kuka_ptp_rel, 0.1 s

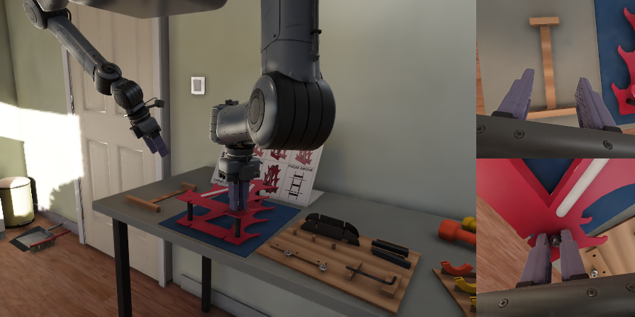R joints -17 16 -49 109 42 -84 127, 212 -84 98, 0 -1 -100, 89 -46 1, 16. L joints 42 76 -111 127 7 -43 -104, 285 287 174, 45 -12 -89, -26 -97 0, 53. Torso joints 651. Base. Camera -415 -477 400, 82 52 -24, 54 -84 4

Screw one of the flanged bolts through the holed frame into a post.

R: PTP_REL {A1 -0.28, A2 0.61, A3 0.78, A4 0.40, A5 -5.24, A6 0.02, A7 -7.05}
